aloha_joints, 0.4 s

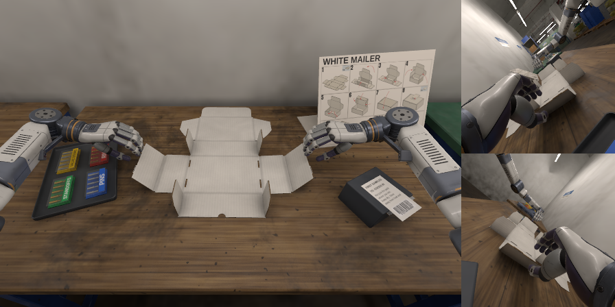R joints 49 42 -35 62 125 -88 -87, 583 -242 92, 4 58 -81, -4 81 58, 36, tips 15 21 124, 21 72 125, 4 72 125, -12 72 122, -28 75 109. L joints 57 44 -47 48 134 -95 -97, 589 290 86, 1 -60 -80, 7 80 -60, 36, tips 15 -21 124, 21 -72 125, 4 -72 125, -13 -73 122, -28 -75 110. Torso joints 613. Base. Head 0 45. Camera 132 0 547, 71 0 -71, 0 -100 0
[0.992, 0.764, -0.821, 0.836, 2.343, -1.658, -1.701, 0.37, 0.015, -0.021, 0.124, 0.021, -0.072, 0.125, 0.004, -0.072, 0.125, -0.013, -0.073, 0.122, -0.028, -0.075, 0.110, 0.849, 0.737, -0.614, 1.087, 2.186, -1.534, -1.523, 0.38, 0.015, 0.021, 0.124, 0.021, 0.072, 0.125, 0.004, 0.072, 0.125, -0.012, 0.072, 0.122, -0.028, 0.075, 0.109, 0.613, 0.000, 0.000, 0.000, 0.000, 0.785]

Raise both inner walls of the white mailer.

[0.946, 0.730, -0.831, 0.849, 2.330, -1.603, -1.733, 0.27, 0.015, -0.026, 0.124, 0.021, -0.066, 0.125, 0.004, -0.066, 0.125, -0.013, -0.066, 0.122, -0.028, -0.070, 0.110, 0.829, 0.709, -0.620, 1.079, 2.169, -1.518, -1.548, 0.25, 0.015, 0.028, 0.124, 0.021, 0.065, 0.125, 0.004, 0.065, 0.125, -0.012, 0.065, 0.122, -0.027, 0.068, 0.109, 0.612, 0.000, 0.000, 0.000, 0.000, 0.784]
